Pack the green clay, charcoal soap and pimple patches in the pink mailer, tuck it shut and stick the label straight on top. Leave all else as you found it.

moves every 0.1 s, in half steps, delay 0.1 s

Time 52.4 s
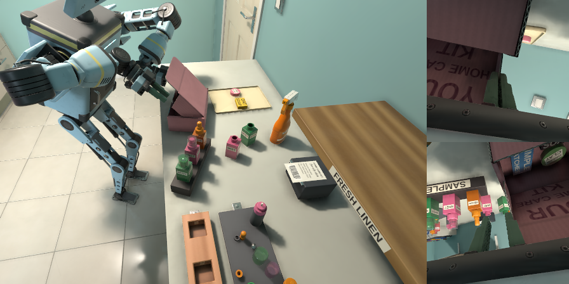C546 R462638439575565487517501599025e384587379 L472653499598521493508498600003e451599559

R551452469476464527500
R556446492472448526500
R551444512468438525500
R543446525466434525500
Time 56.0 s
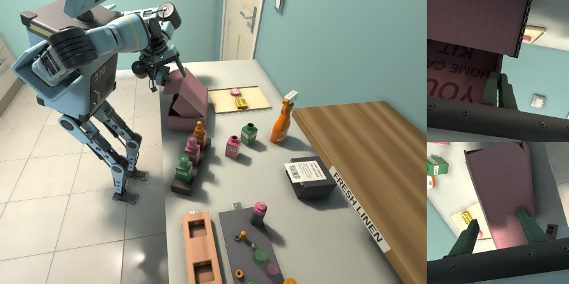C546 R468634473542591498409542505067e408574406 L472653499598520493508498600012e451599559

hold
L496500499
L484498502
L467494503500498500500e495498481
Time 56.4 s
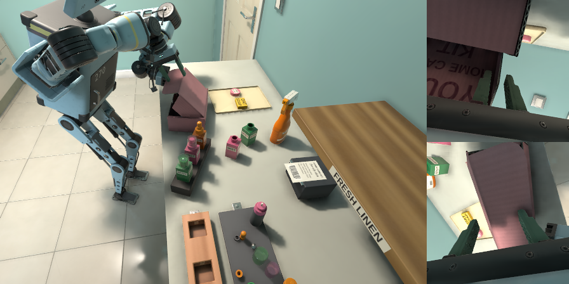C546 R468634473542591498409542505067e408574406 L472653499598520493508498600024e451599559

L451490503e492488472
L445488502e479462454
L455490501e475454454
L473494506500502502476e478458472
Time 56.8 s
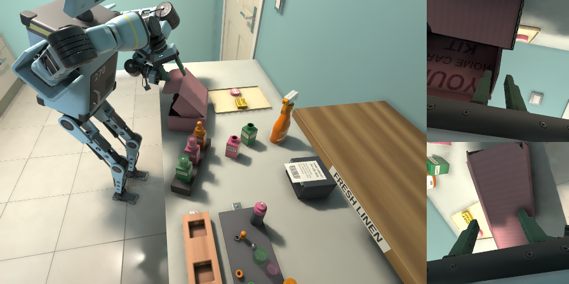C546 R468633473542591498409542505067e408574407 L462651500598520493507498600024e448595553

Re500502500 L489496535506506513500e488448526
L503492561516512527500e495434588
L524494568522520540500e493430651
L546494558525528548500e478438685
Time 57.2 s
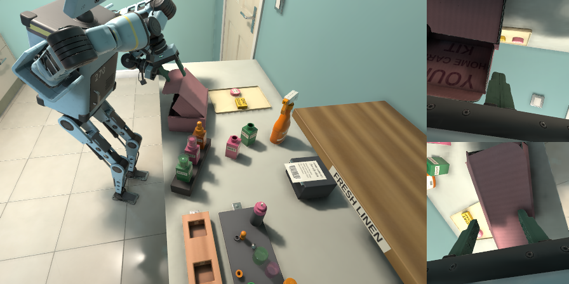C546 R468634473542591498409542505067e408574407 L459650506595530490512493599000e445584558

L568498529525532550500e468462667
L587498499521534548500e468478618
L589500485518534543500e477490569
L579498486515532537500e487494534
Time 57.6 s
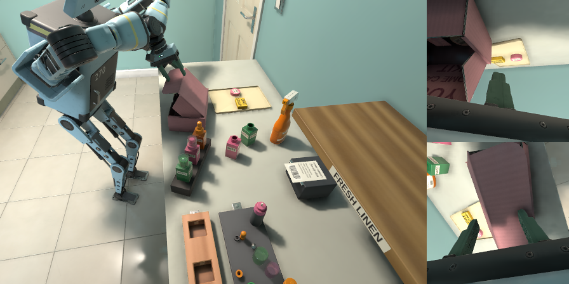C546 R468633473542591498409542504067e408574407 L473649514575563480538485591000e440574591

L571498489513528534500
L567500484511528532500
L565502472510530530500
L564504463506532527500e544570478
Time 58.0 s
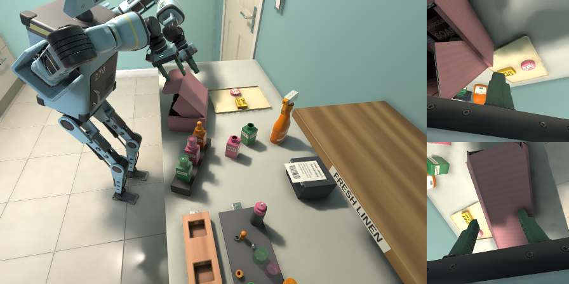C546 R468633473542591498409542505067e408574407 L489648511551582473560489580000e439575594

L561510445498536524500e552590467
Re498498500 L553522417487540518500e549594447
L541524389476540510500e541592429
L531530379469536505500e534596424
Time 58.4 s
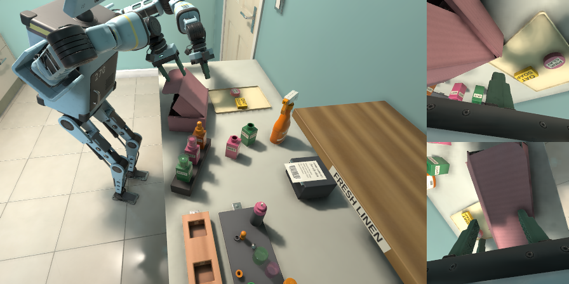C546 R468633473542591498409542505067e408573407 L502650498527588461579503561000e449591586

L524532384469532503500e520588420
L515544401475530506500e511586415
L505550428482524509500
L495556457492518513500
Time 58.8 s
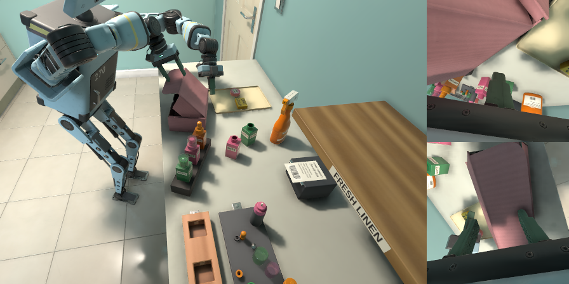C546 R468633473542591498409542505067e408573407 L507657474510578439591518538000e454611569

L485542479498514514500
L477520492500512512500
L480504499501508508500
L492500501501504504500
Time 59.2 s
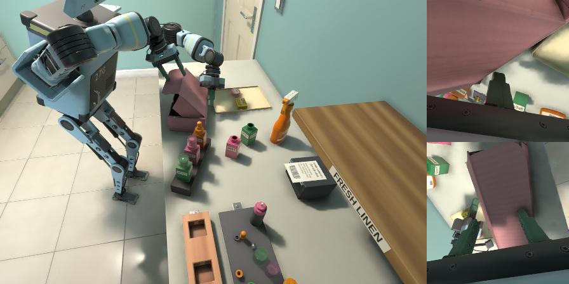C546 R468633473542591498409542505067e408573407 L504666468495576436592529526000e453620559

hold
hold
hold
hold
R500522500
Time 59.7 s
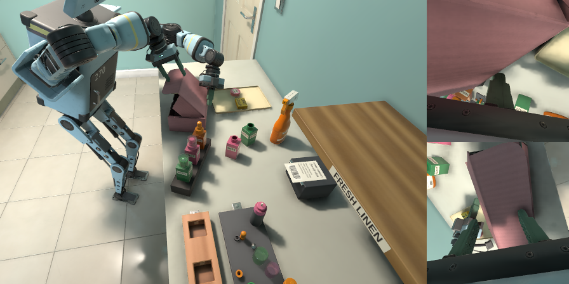C546 R468633473542591498409542505067e408573407 L503666468492576436592530525000e453620558

R500544500500498500500
R506562499
R516564498
R522558499
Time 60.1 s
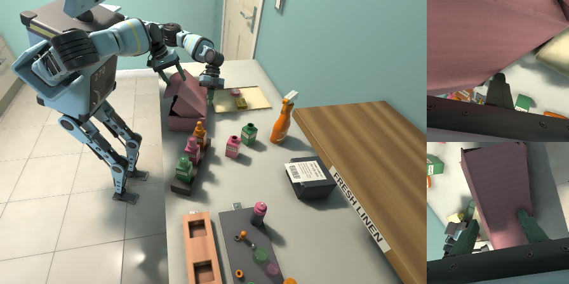C546 R468641473542591498409542504068e410577406 L503666468492577436592530525000e453620558

R524550500 L500500500
R516544498
R508542499
R502540498
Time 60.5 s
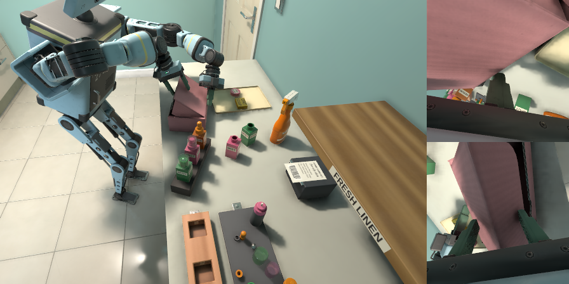C546 R472652473541591498409541504068e414582407 L503666468492577436592530525000e453620558

R498534500e506510501
R496524499e504504503
R494514499e500500500
R484506500
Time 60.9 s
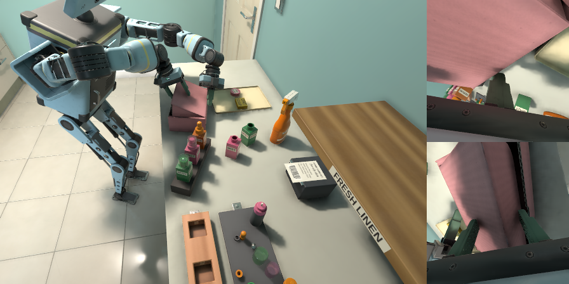C546 R472659473542591498409542504069e415585408 L503666468492577436592530525000e453620558

R476500500
R473498502500500500500
R477504503
R484520502
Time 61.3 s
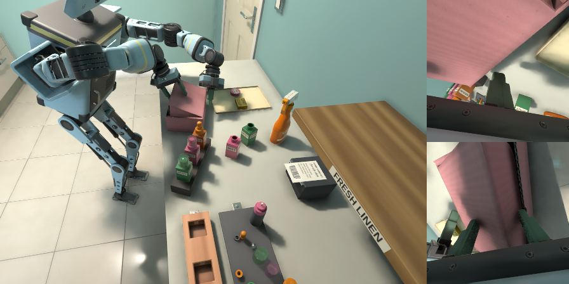C546 R467659473543590498410543504069e414584407 L503665468492577436592530525000e453620558

R492534501
R496540499
R498544498
R498548498
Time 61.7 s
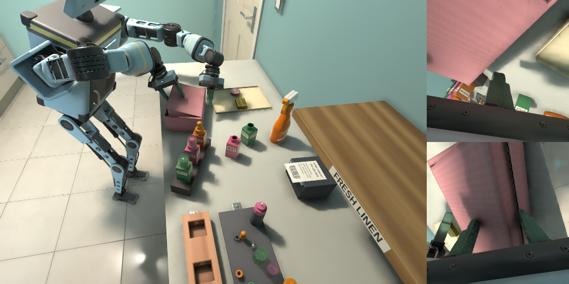C546 R465662473544590499410544504067e415586406 L503665468492576436592530525000e453620558

R499556496
R499558496
R501560496
R501560496
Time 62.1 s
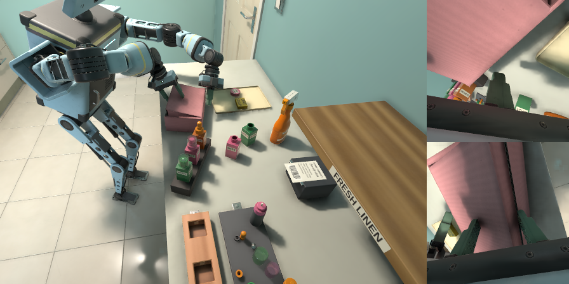C546 R465663474543590499410543504064e415586406 L502666468492576436592530525000e453620558

R506504499500500500500 L506504499
hold
hold
hold
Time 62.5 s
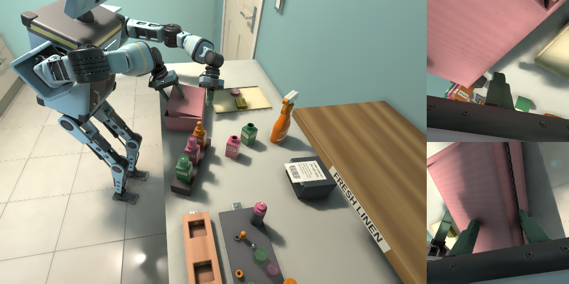C546 R466662474541591499409541504067e415587406 L503667468492577436592531525000e453621558

R502506500500500498500
R502504500
hold
R502502498
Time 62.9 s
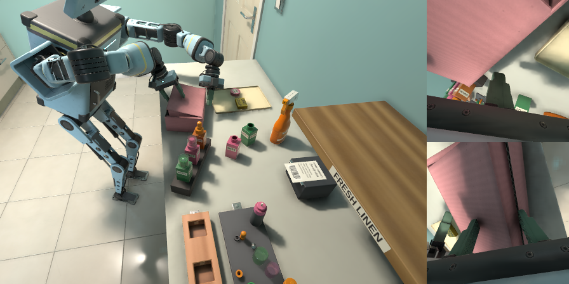C546 R466662474542591499409542504067e415587406 L503666468492577436592530525000e453621558

R500496498
R496488497498502500500
R490486500
R482494501498500500500
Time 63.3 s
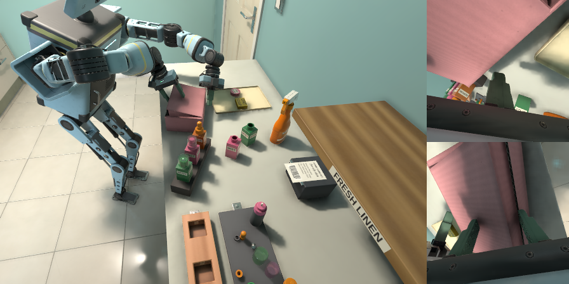C546 R465661473542591499409542504067e415586406 L503666468492577436592530525000e453621558

R482508501
R488520500
R494520499
R498512500
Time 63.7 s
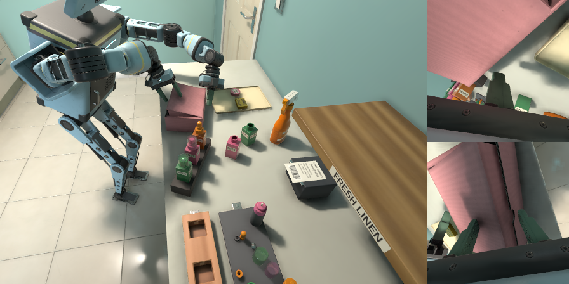C546 R462662473543590498410543504067e414586406 L503666468492576436592530525000e453621558

hold
hold
R500506500
R502518500
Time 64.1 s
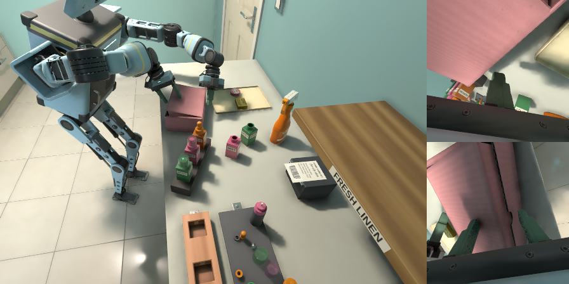C546 R462663473543590498410543504068e415586406 L503666468492577436592530525000e453621558

R504532499e509508507
R504532499e509512505
R502526500e508514501
R500518500e506510503
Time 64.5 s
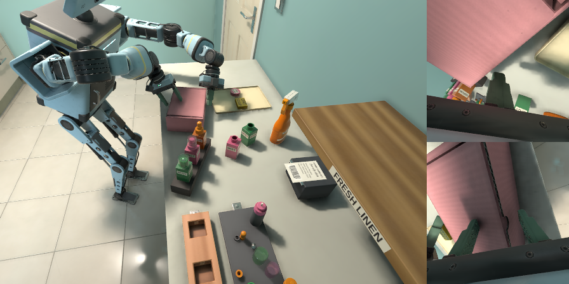C546 R462668473543590498410543504067e416588406 L503666468492576436592530525000e453620558

R500512500
R500512500
hold
hold
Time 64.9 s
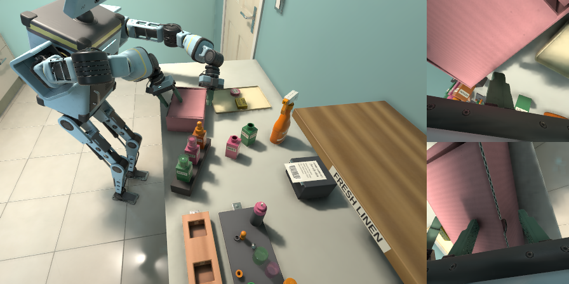C546 R462669473544590498410544504068e416589407 L503666468492577436592530525000e453621558

R500494500 L502486500
R500474500 L502470500
R500438502 L502452500499500494500
R496412501 L500444500498500488500
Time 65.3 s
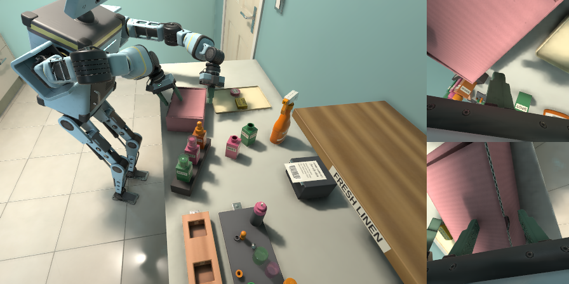C546 R462665473543590498410543504067e416588406 L503662468492577436592530525000e453619559

R496404501e470450497 L498442500499500494500
R498410502 L494454499499500504500
R500432500 L498468498501500508500
R501458496 L500482498503500509500
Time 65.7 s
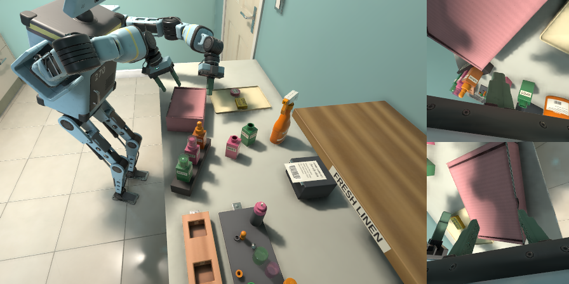C546 R462645474543590498410543504067e410578405 L503651468494576435593528525000e453613561

R502480498 L500488498
hold
R500500500
hold
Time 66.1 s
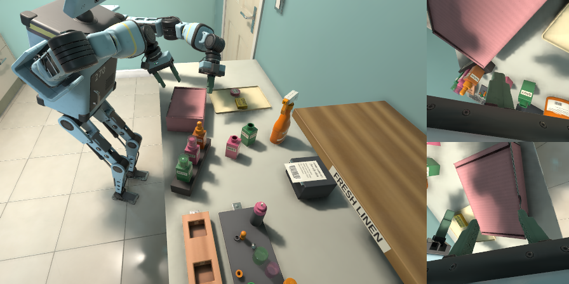C546 R462642473543590498410543504067e408576405 L503649468492577436592530525000e452612558

hold
B500498502
B500495505
B500491508
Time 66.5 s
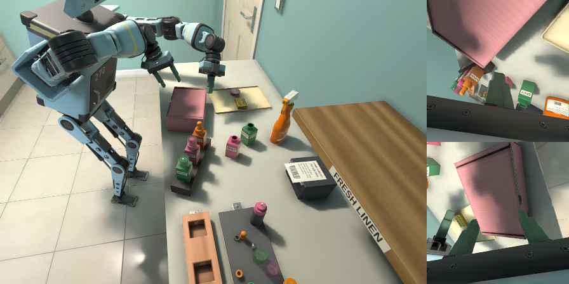C546 R462641473543590498410543504067e408576405 L503649468492577436592530525000e452612558

R500502498 B501487512
B501483515
B501480518
B501477521
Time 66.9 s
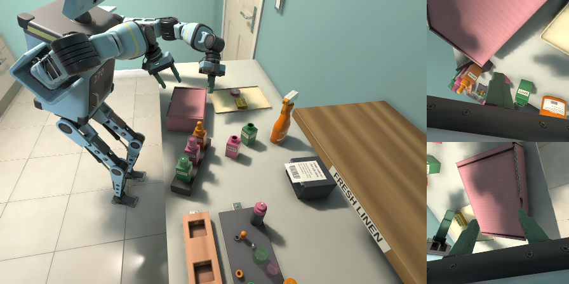C546 R463642472543590499410543500067e411576401 L504649468495577436591530529000e450612556

B501474525
B501471527
B501468529
B502466531
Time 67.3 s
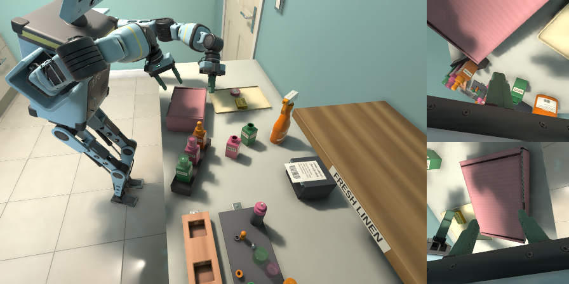C546 R464642469542590503410543493067e418576395 L506649468500577436588530536000e446612552

B502465533
B502464534
B502463535
B502461535
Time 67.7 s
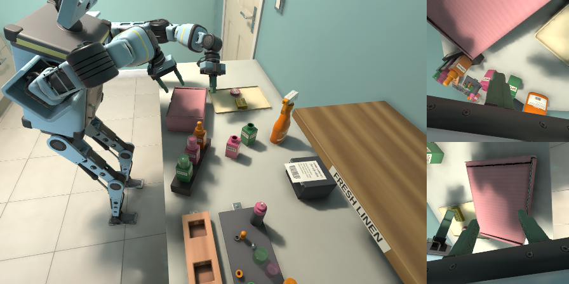C546 R467642465542590507411543484067e428576388 L508649469506577436584530544000e440612547

B502461535
B502461536
B502462536
B502463535
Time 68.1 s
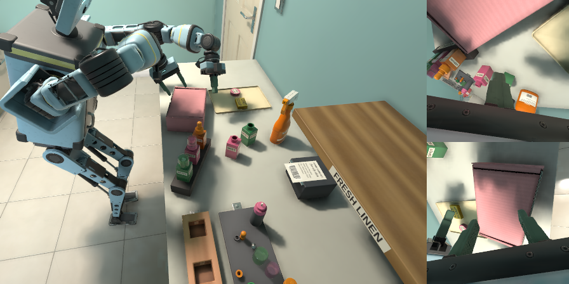C546 R470642461541590512413543475067e439576380 L510649469513577437579530553000e434612539

B502464533
B502465532
B502467531
B502469529
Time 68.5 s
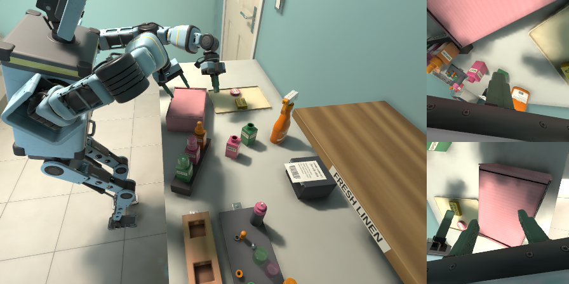C546 R473642458540590516416543466067e451576374 L513649470519577439573530561000e430612532

B501472526
B501474523
B501477521
B501481518
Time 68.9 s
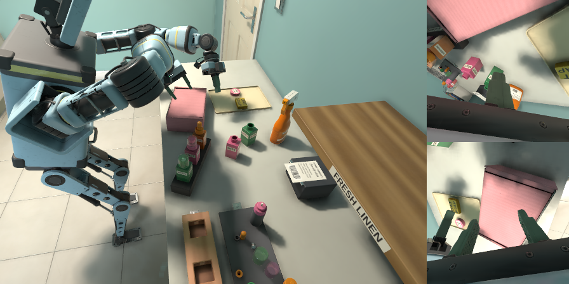C546 R476642456538590519419543460067e461576371 L514649471524577440568530566000e427612526

B501485515
B500488511
B500491508
hold
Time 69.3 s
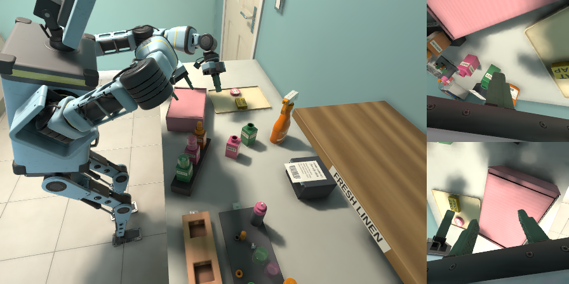C546 R478642455537591520421543457067e466576369 L515649472526577441566530569000e425612523

hold
hold
hold
hold
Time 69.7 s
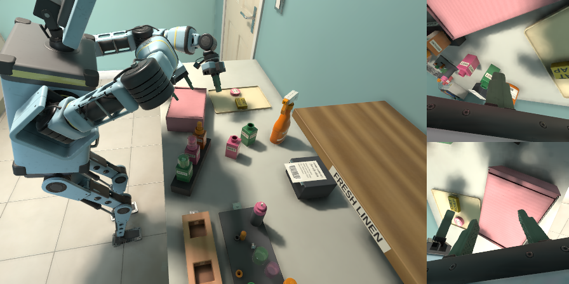C546 R478642455537590520421543456067e467576369 L515649472526577442565530569000e425612522

hold
R512496490 L492496511504506499534
R525492480500502498500 L482494528510516498500
R546494463501504496500 L466492551521528497500
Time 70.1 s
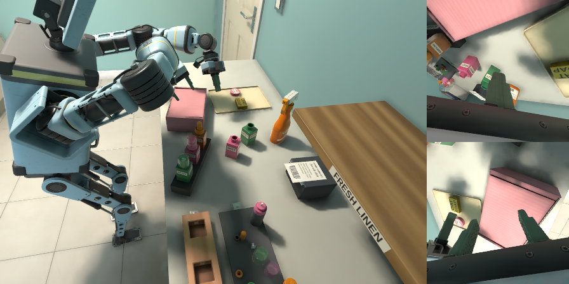C546 R479641454538590520421543456067e467577368 L514648473525578442568528568006e425611523

R565498445501504494500 L453494572531540497500
R581502432503506492500e495522430 L442494588537550496500
R590506425504508488500e493524430 L434494599541556496500e473464542
R593506423502510486500e492528434 L431492607543560495500e468462548
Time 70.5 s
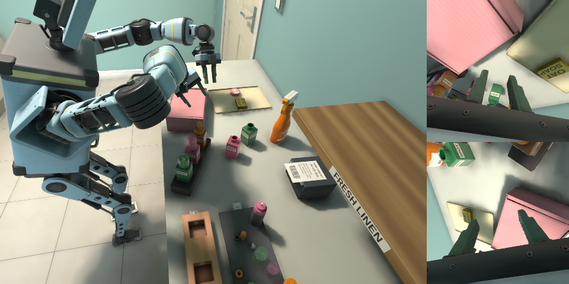C546 R494641441543588520421547460067e467580356 L503647490512589456587511548034e422607529

R593506423502512486474e491530438 L431490605541560494500e466466551
R593510423504512486500e489532442 L439492596537552496500e464474549
R593512421504512486500e488532446 L449494581533544497500e465474541
R593512421504512484500e487532451 L465494557525532498500e476478527
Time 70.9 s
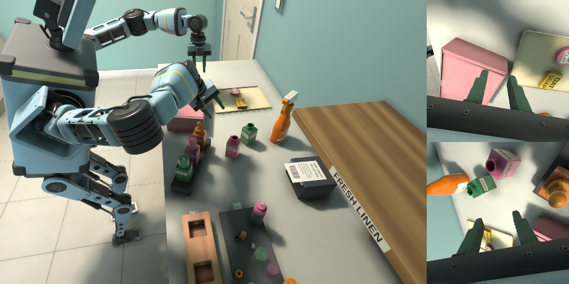C546 R515643425553583518424556468043e465587342 L490645511504598481599498511034e414600540

R591514421505512483500e487534455 L478496537516520500500e483492516
R591516421505510483500e488534460 L489498519508510501500e495500507
R589518419505510483500e487532464 Le498498502
R587522418507512483500e492534472
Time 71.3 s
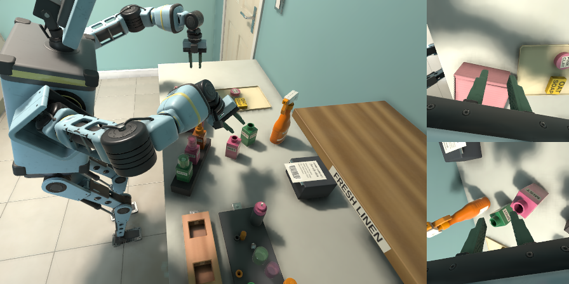C546 R535646408564575516429566476041e462594332 L486644518503600491600497497034e410598544

R585526418507512483500e492532474
R585528420507510483500
R583532420506508485500
R581538419506508487500
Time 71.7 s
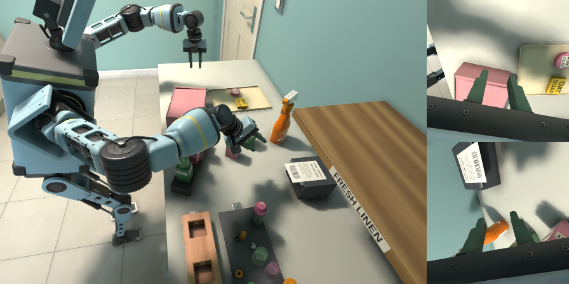C546 R553652390574566514436575485041e460601327 L486644518503600491600497497034e410597544

R579540421504508486500
R571540432504506488500e514522512
R563534447503504490500
R549520469
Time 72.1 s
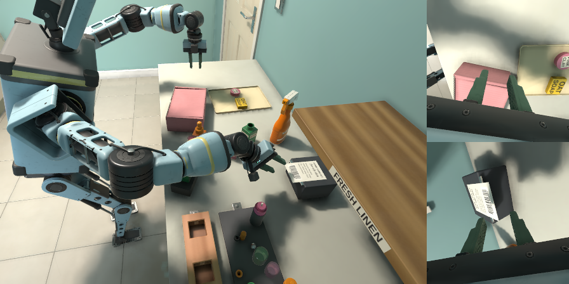C546 R569661374580559512442581490041e462607327 L486645518502600491600497497034e410598544

R535512485502502498500
hold
R504500501
R502498502
